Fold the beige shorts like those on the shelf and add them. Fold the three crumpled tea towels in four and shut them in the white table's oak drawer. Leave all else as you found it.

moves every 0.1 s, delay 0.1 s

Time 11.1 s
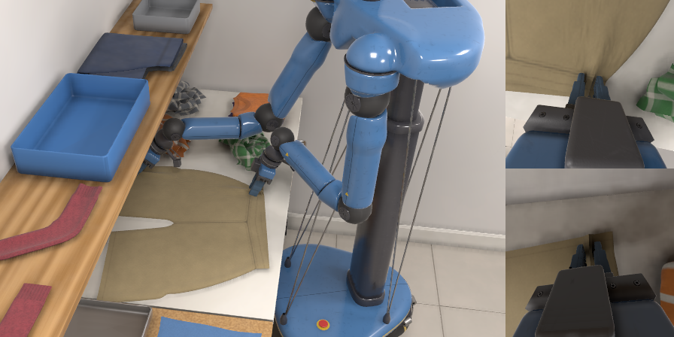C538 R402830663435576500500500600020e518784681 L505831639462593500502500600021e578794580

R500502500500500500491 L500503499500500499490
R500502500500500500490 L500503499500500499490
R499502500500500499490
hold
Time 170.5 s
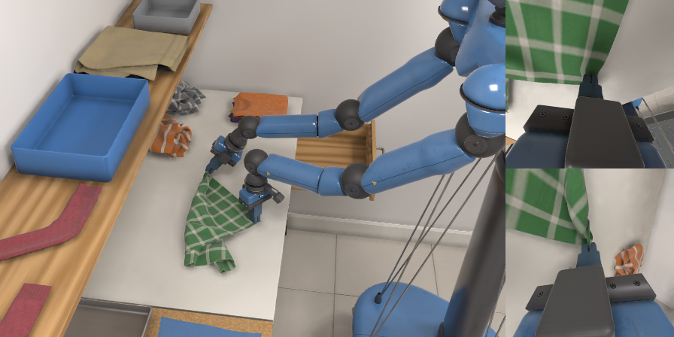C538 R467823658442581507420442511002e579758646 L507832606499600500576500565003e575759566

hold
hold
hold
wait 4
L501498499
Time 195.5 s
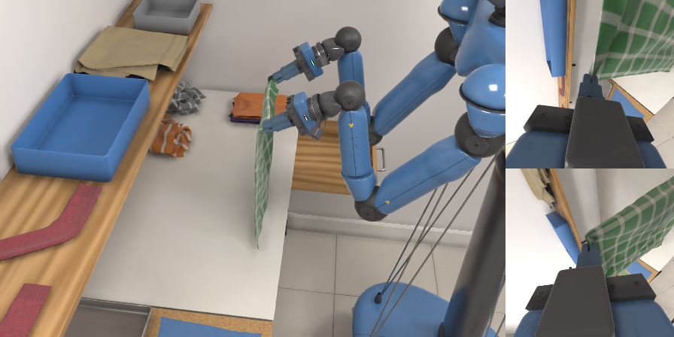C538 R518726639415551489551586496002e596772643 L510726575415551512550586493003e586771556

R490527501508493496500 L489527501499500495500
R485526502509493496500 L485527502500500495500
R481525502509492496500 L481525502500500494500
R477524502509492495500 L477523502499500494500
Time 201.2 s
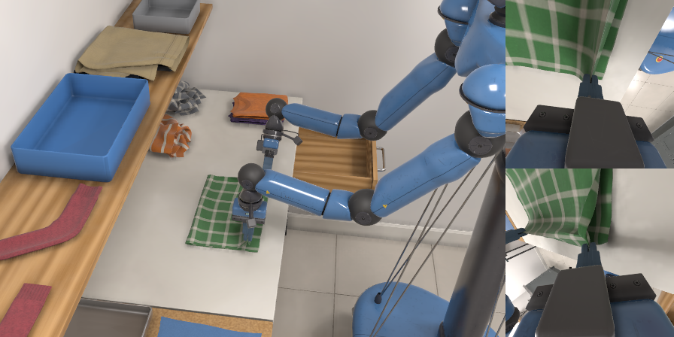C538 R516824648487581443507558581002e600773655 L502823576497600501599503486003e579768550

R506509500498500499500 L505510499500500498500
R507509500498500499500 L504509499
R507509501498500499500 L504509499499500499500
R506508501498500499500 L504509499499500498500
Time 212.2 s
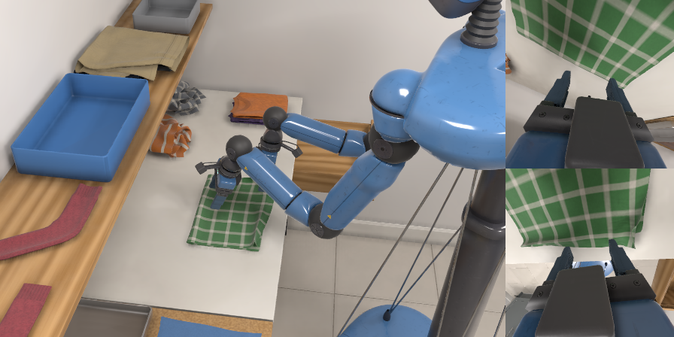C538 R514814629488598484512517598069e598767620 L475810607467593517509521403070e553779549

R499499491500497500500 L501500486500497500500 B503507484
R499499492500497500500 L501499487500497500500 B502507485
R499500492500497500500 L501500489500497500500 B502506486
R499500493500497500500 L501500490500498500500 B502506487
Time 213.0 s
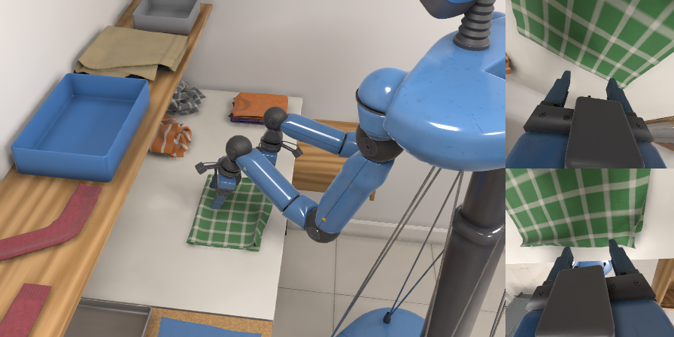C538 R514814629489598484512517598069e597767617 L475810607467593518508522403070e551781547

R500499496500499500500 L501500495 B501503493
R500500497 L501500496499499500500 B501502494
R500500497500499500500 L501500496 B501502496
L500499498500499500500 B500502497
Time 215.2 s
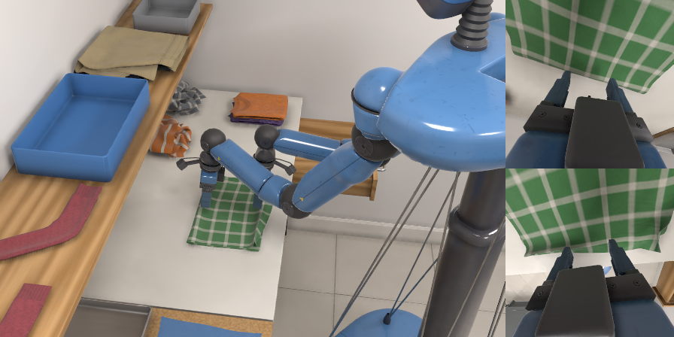C538 R509821616494600497513504599072e592764607 L467821619492600505494505400070e531768564

R499512496503499499500 L500514501496505494500
R500512499 L500514500498503497500
R500513500 L500514500
R501513500 L501514500
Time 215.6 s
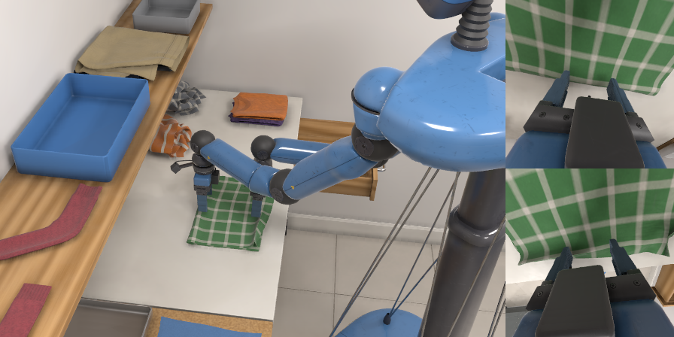C538 R509826614495600500512500599072e591763606 L467826620500600500487500401073e527765567

R501512500 L501512500
R500510500 L500508500
R500507500 L500506500500500500497
hold
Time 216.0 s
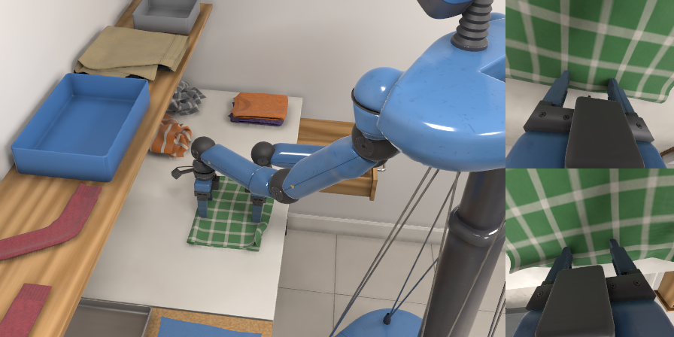C538 R509831614495600500512500599072e591763606 L467832619500600500487500401073e527764567

R501502500500500500497
R500502500500500500509 L500501500500500500496
hold
L500501500500500500503
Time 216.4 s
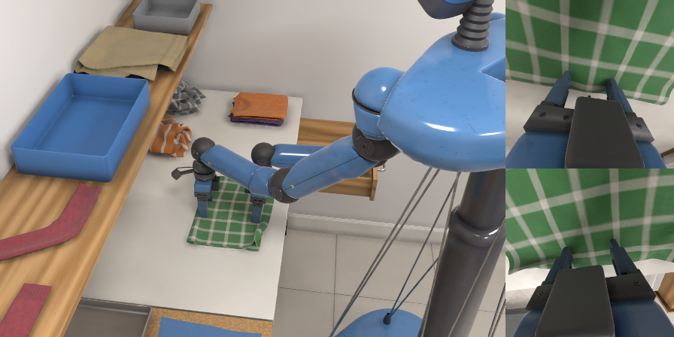C538 R509832614495600501512500599072e591763606 L467832620500600500487500401069e527764568

hold
hold
hold
hold
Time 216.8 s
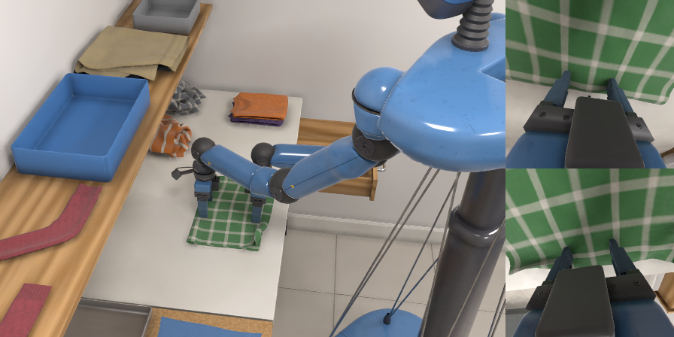C538 R509832614495600501512500599071e591763606 L467832620500600500487500401072e527764567

hold
R501502500500500500490 L500502500500500500490
L500502500500500500490
L500502500500500500490
hold
L500502499500500500490
R500502500500500500497
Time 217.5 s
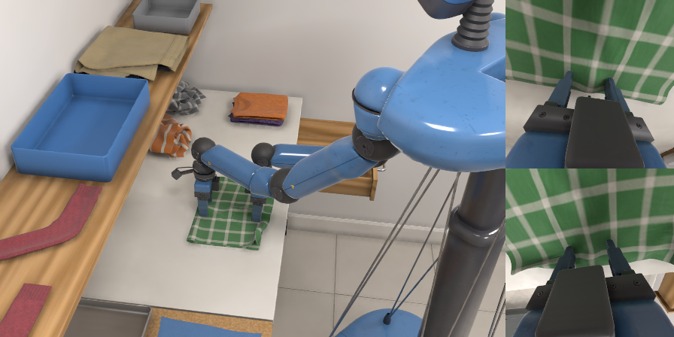C538 R509832614495600501512500599061e591763606 L467832620499600500487500401062e527764567

hold
L500502500
hold
hold
R500502500500500500490 L500502500500500499490
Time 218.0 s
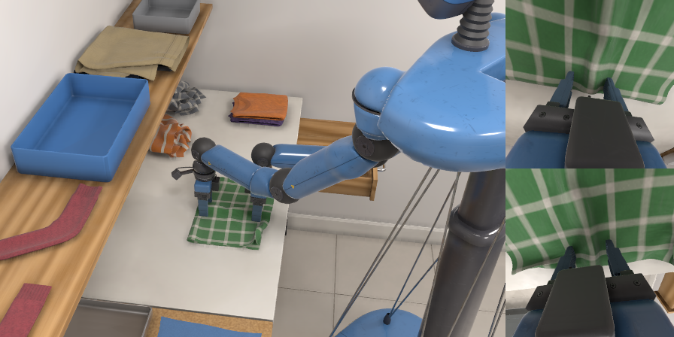C538 R509832614494600501512500599059e591763606 L467832620499600500487500401058e527764567

R500503500500500500490 L500502500500500499490
R500503500500500500496 L500502500500500500497
hold
hold
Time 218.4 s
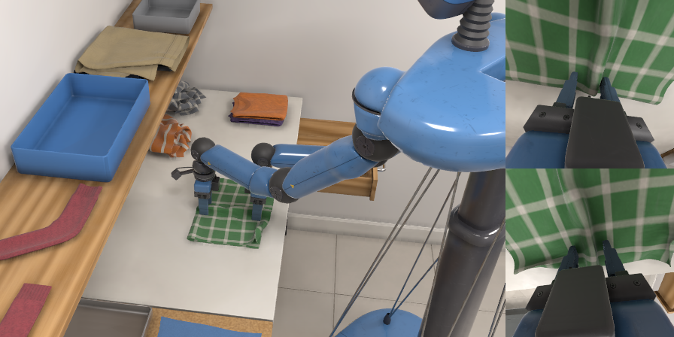C538 R509832614494600501512500599049e591763606 L467832620500600500487500401045e527764568

hold
hold
hold
R501503500500500500490 L500502500500500500490
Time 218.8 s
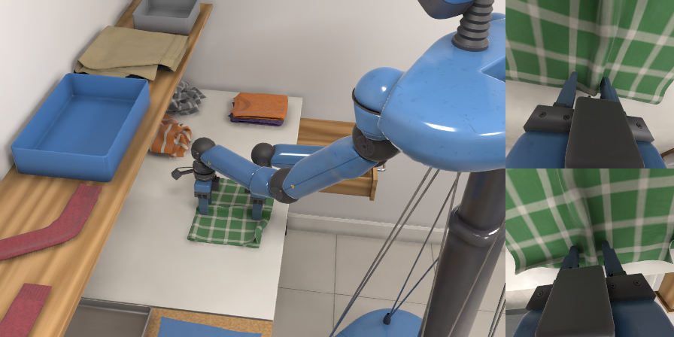C538 R509832614494600501512500599045e591763606 L467832620500600500487500401045e527764567

R501503500500500500490 L500502500500500500490
R501503500500500499495 L500502500500500500490
L500502500500500500492
hold
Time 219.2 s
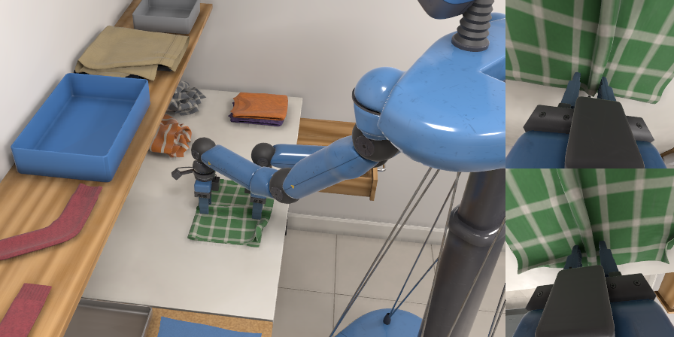C538 R509832614495600501512500599035e590762606 L467832620499600500487500401035e527764567

hold
hold
L500502500500500499503
R501503500500500500490 L500502500500500499490
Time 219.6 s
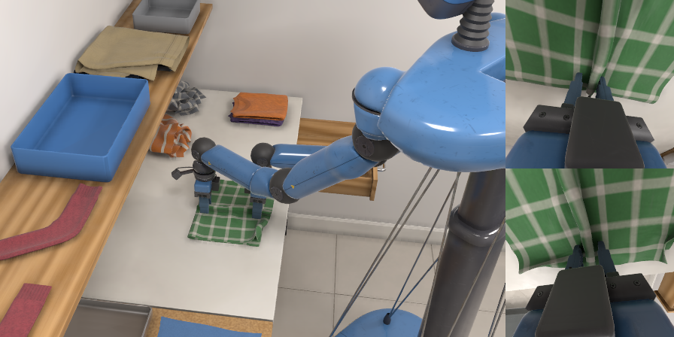C538 R509832614495600501512500599031e590762606 L467832620499600500487500401029e527764567

R501503500500500500490
R500503500500500500495
hold
hold
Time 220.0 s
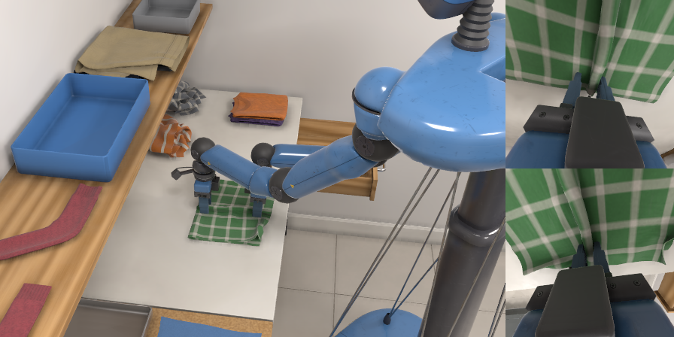C538 R509832614495600501512500599017e591762606 L467832620500600500487500401032e527764568

L500502500500500500497
hold
hold
R501503500500500500492 L500503500500500500491
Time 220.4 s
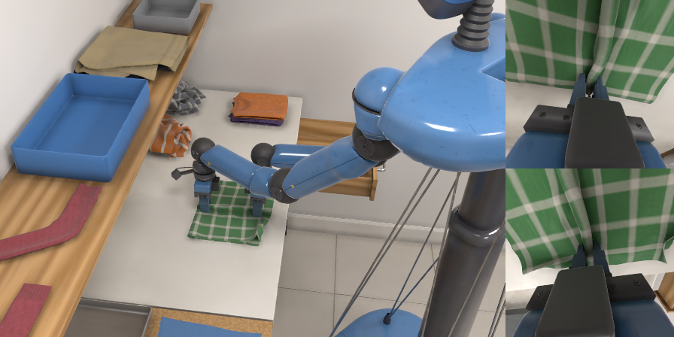C538 R509832614495600501512500599017e591762606 L467832619500600500487500401018e527764567

R501503500500500500492 L500502500500500500491
R500503500500500500492 L500503500500500500493
L500503500500500500493
R501503500500500500493 L500503500500500500493
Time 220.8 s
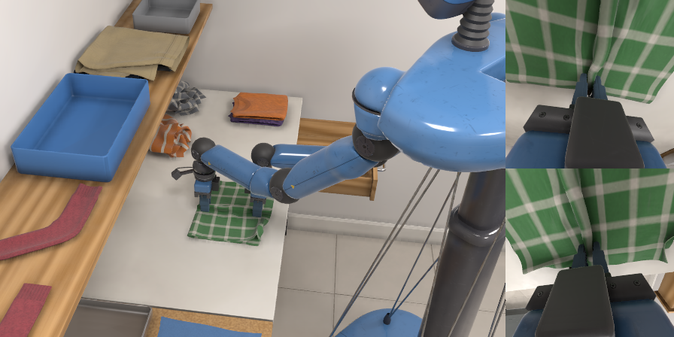C538 R509832614495600501512500599013e591762606 L467832619500600500487500401013e527764567

R501503500500500500493
R500503500500500500493 L500503500499499499494
R500503500500500499494 L500503500499499499494
R501503500500500499494 L500503500500500500494
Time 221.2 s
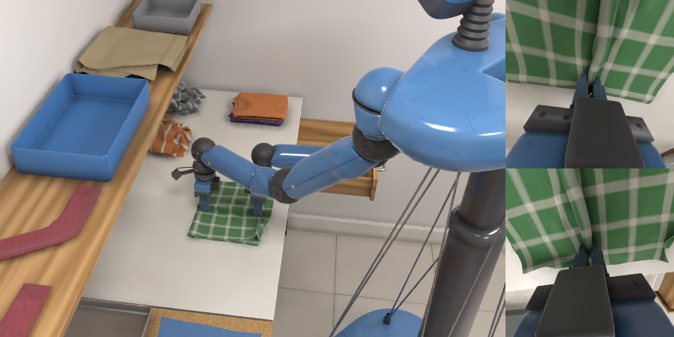C538 R509832614494600501513500599011e590762606 L467832620500600500488500401012e527764568

R501503500500500500494
hold
hold
hold
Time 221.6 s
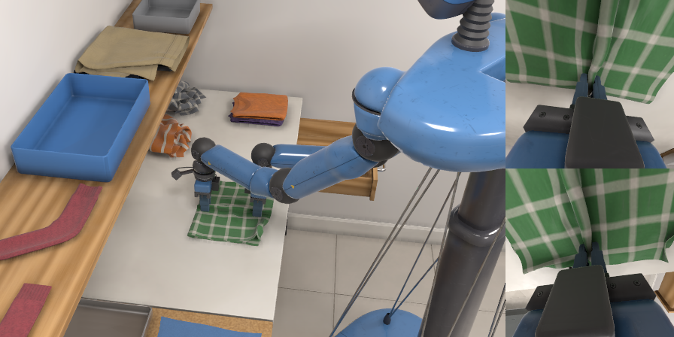C538 R509832614494600501513500599011e591763606 L467832620499600500487500401012e527764567

hold
R501498501 L500498499
R501493501501499499500 L500492499501499499500
R500485501502499498500 L500485500503499499500
R501478500503499497500 L501478499503499500500
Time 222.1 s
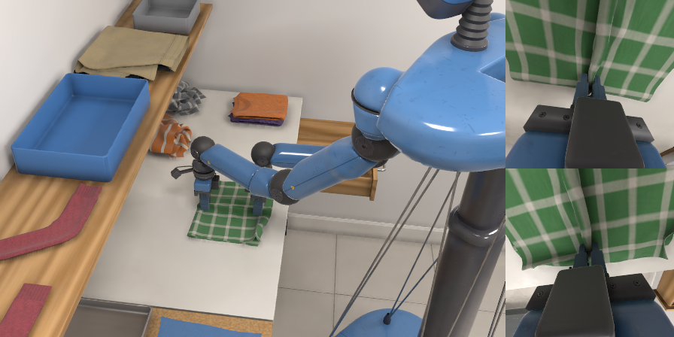C538 R509830614496600502512499599011e591763606 L467830619500600502488502401011e527765567

R502474500504499497500 L501474498503499500500
R502472501504498498500 L501472499504498500500
R502472503504497498500 L502472500505497499500
R502473503505496498500 L502472500505496499500
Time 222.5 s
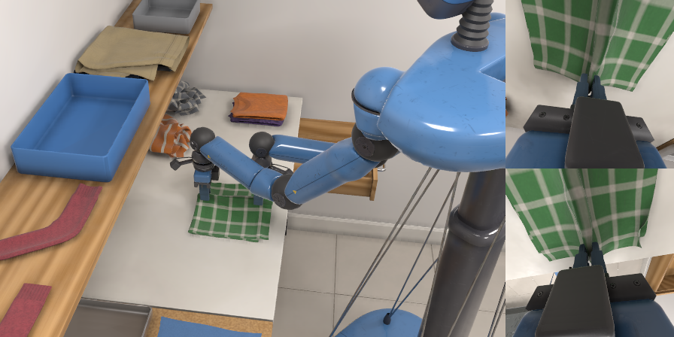C538 R510817615499600508509492599011e590762605 L467817619500600509491509401011e529767564

R504472506507494499500 L503472500507494500500
R506472508509492500500 L506472500508492500500
R509473511509491500500 L510472500509491500500
R511472513509492500500 L511472500509491500500
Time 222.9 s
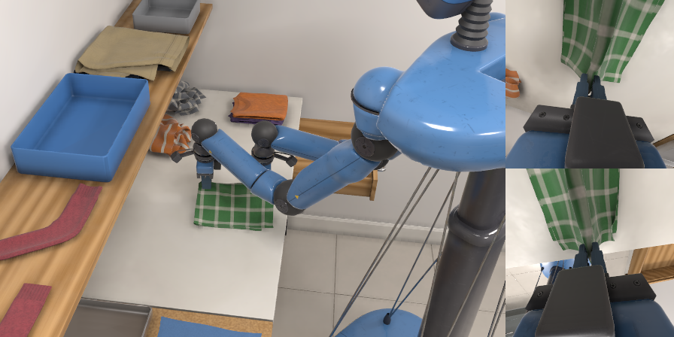C538 R511806618498598518499482598011e591763604 L469806619499598519501519402011e530769561

R512474515509492500500 L512474500508492500500
R511477515508493500500 L511477500507493500500
R509482512506495499500 L509483500505495500500
R506487508504496500500 L506487500504496500500
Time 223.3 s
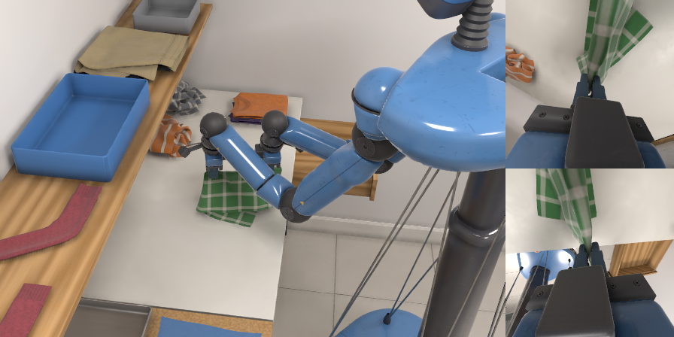C538 R516795624496595530488470595011e594766603 L474795619496595530512530405011e534773558

R503493504502498500500 L504493500
hold
hold
hold
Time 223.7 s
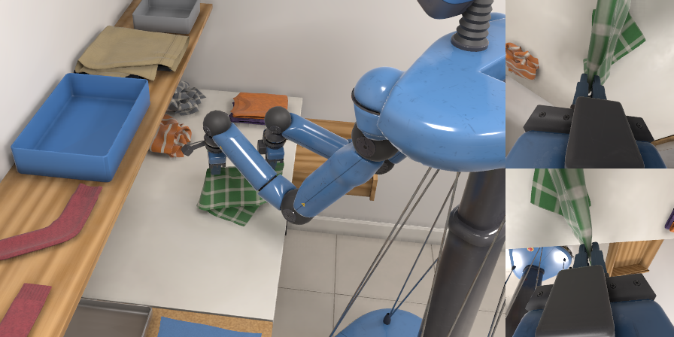C538 R518793625495595532486468594011e595766603 L475793619495595532514532407011e535774557

R500500500
hold
hold
hold
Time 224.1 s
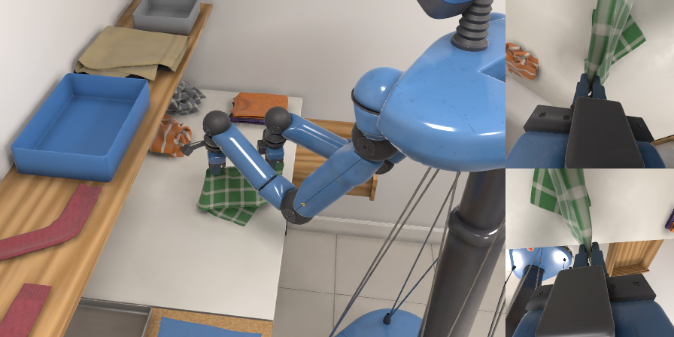C538 R518793625495595532486468594011e595766603 L475793619495595532514532406011e535774557

hold
hold
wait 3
R499503503 L499503503
R497507506499500500500 L497507506499500500500
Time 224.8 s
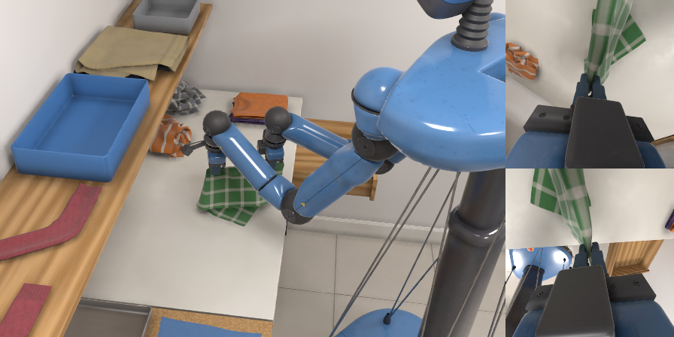C538 R517793626495595532486468594011e595766603 L475793619495595532514532406011e535774557

R495512510498500500500 L495512510498500500500
R494515513497500500500 L494515513497500500500
R494517515497500500500 L494517516497500500500
R495519516497500500500 L495519517498500500500
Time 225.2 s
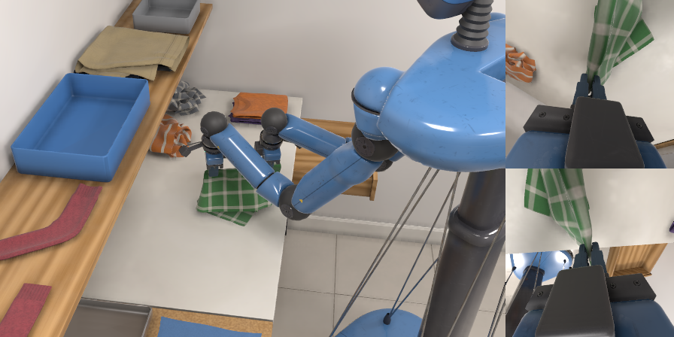C538 R515799630496596529486471595011e595766606 L473799624495596529514529405011e534772559

R496519517 L496519517499501500500
R497519517499501500500 L497518518499501500500
R497519517 L497519519499501500500
R497519517500501500500 L497519519
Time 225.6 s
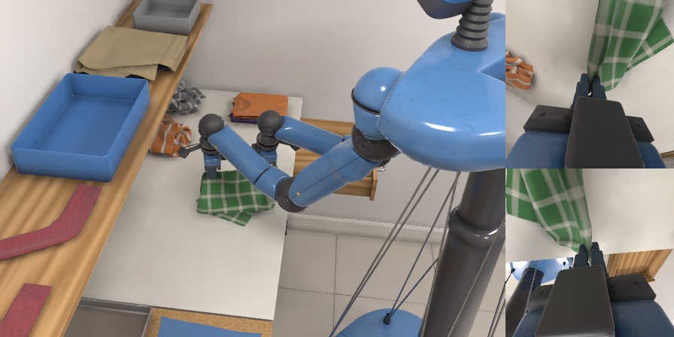C538 R514807638496596526487473595011e594765610 L471807632496596526513527405011e532769564

R498518517500502500500 L498518519500501500500
R499518517 L498517519500502500500
R499517517500501501500 L499517519
R498517518500501501500 L499517520501501501500
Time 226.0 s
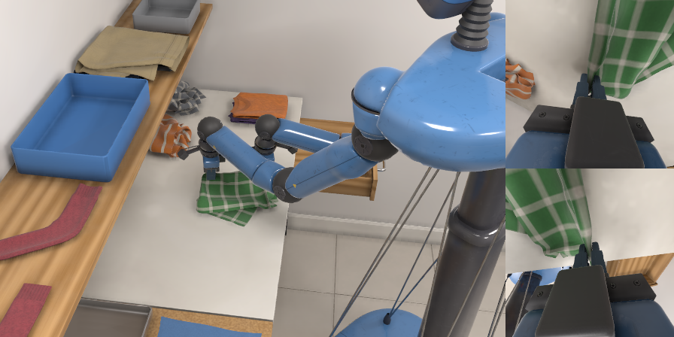C538 R513817647497596526489474596011e593763614 L470817641497597526511526404011e529764570

R498517518501501500500 L499517521502501501500
R499517518502502500500 L498517521502501500500
R499515517 L498515520502501500500
R500514516501501500500 L499513518501502501500
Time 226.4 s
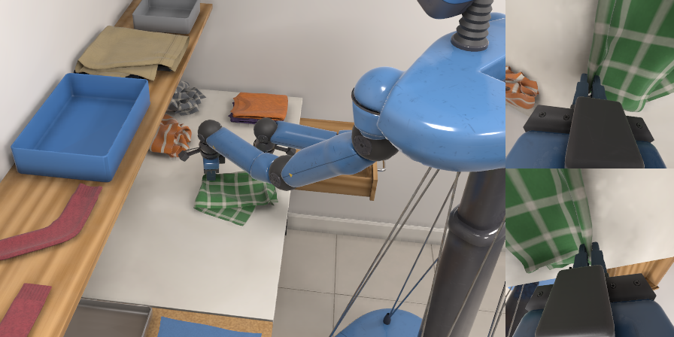C538 R512823654498596528491472596011e591761616 L470824650497596528510528404011e527759575

R500510513501501500500 L500510514501501501500
R500506509 L500506510
R500503504 L500503505
hold
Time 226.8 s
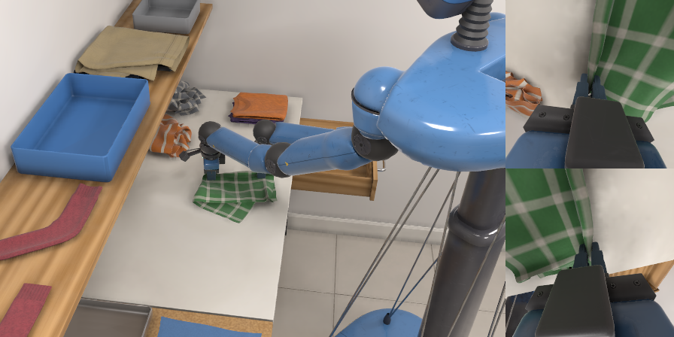C538 R512828659498596529492471595011e589759619 L470828655497596529508529405011e524752581

hold
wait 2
R500499500500500500524 L500499500500501500524
R500499500500500500526 L500499500500501500526
R500497500 L500497499
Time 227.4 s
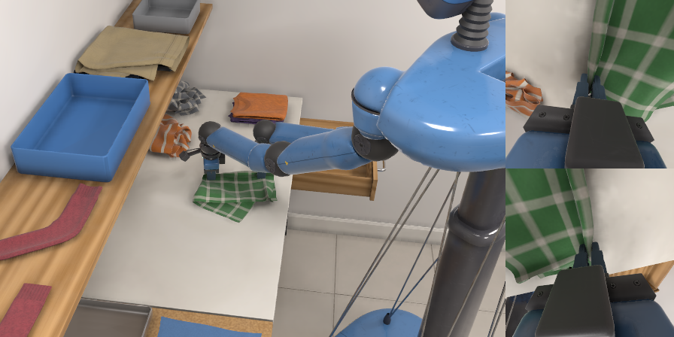C538 R512828659498596529492471595011e589759619 L470828655497596529508529405011e524752581

R501496500500500500529 L501496499500500500529
R502493499 L501493499
R502490498500500500507 L502490499500500500507
R502487498 L503486498
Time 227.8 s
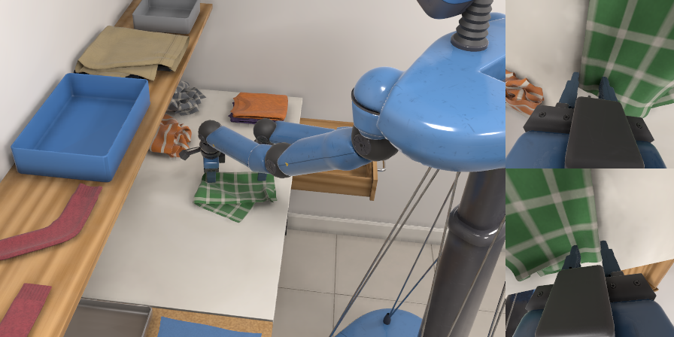C538 R512825659498596529492471595044e590760619 L470825655497596529507529405044e525754580

R503484498501500500500 L503484498
R504480498502499500500 L504481497501498500500
R505478498502497500500 L506479495503497500500
R506477498502496501500 L507477493503496500500
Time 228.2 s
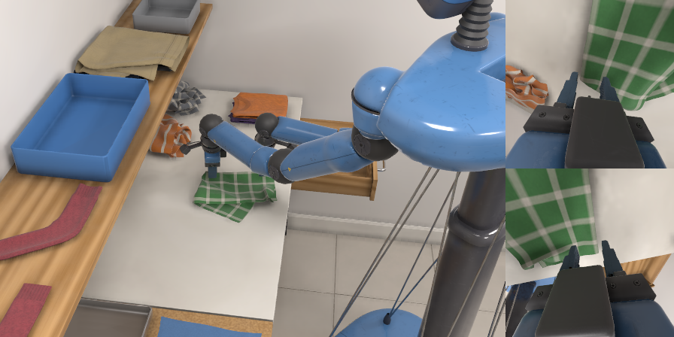C538 R514818658497595530491469595045e593763617 L471818654497595530509530405044e528759576

R507477499503496501500 L507477493502496500500
R506481499 L506481494502497500500
R504486499502499500500 L505486496
R502493500501499499500 L502493498501499500500
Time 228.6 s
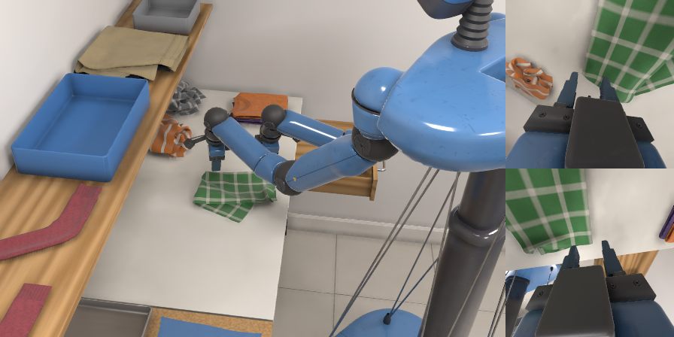C538 R516809657495594533487467593045e596765616 L474809651495594533514534407044e531763573

hold
R500500500500500500500 L500500500
hold
L501499499
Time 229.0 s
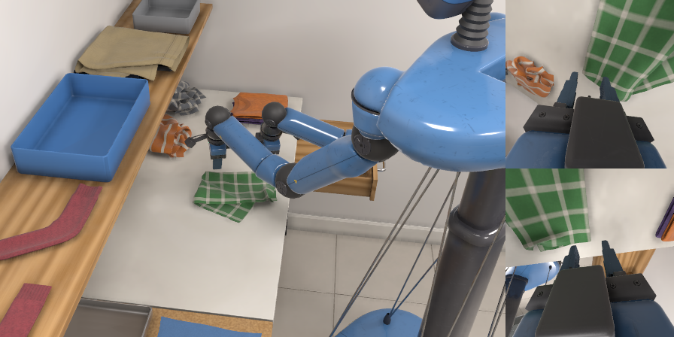C538 R516808657495594534486466593045e596766616 L474808651494594534515534407044e531764573

R500499498499498500500 L502499494499499500500
R500500496499495499500 L502499488499497500500
R500501493498491498500 L503498482499495500500
R500501490497489498503 L505498476498493499500
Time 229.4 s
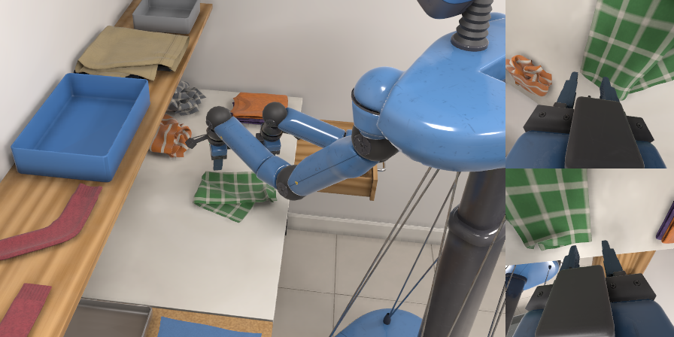C538 R517808656494594533482467593045e596766616 L475807648494594533516534407044e532765571

R501501489497487498500 L506498472498492499500
R501502489497486498500 L506499471498491499500
R501502489496486497500 L507499471498491499500
R500503489496486497504 L507499472498491499500
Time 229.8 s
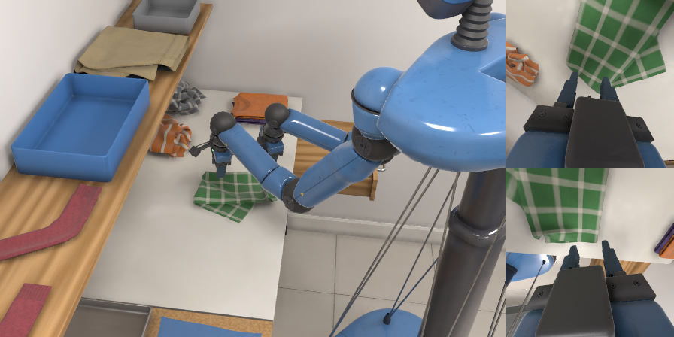C538 R517809652491596527464472589045e598767615 L477807637491595530528531409044e537771564

R500503489497486498500 L506499474497491499500
R501503489497486498500 L506499475497491499500
R501503489496485497500 L507500476498491499500
R500503490496486497500 L508500477498491499500
